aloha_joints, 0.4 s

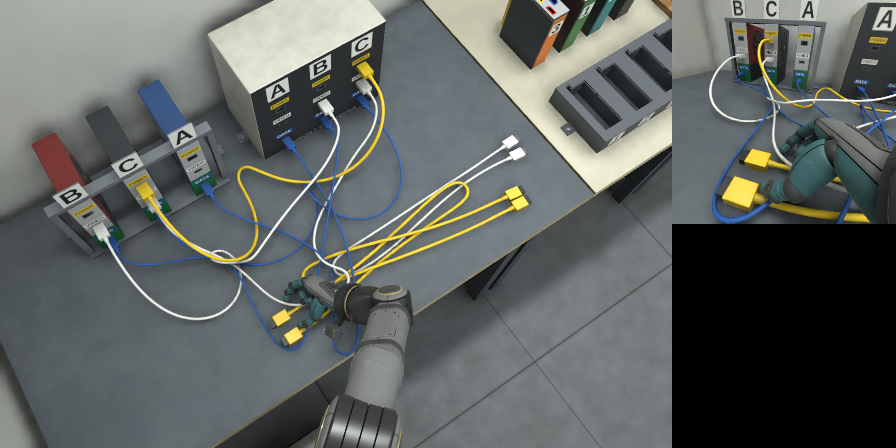R joints 53 13 2 129 67 58 -78, 378 -123 14, 7 64 -76, 99 -11 0, 28, tips 12 11 104, 13 67 105, 5 36 62. Torso joints 443. Base. Camera 90 -28 1127, 32 -21 -92, -55 -84 0
[0.919, 0.227, 0.040, 2.243, 1.175, 1.011, -1.368, 0.35, 0.012, 0.011, 0.104, 0.013, 0.067, 0.105, 0.005, 0.036, 0.062, 0.443, 0.000, 0.000, 0.000]

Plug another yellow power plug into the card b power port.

[0.921, 0.221, 0.038, 2.248, 1.172, 1.014, -1.369, 0.36, 0.013, 0.010, 0.105, 0.013, 0.067, 0.105, 0.005, 0.036, 0.063, 0.443, 0.000, 0.000, 0.000]
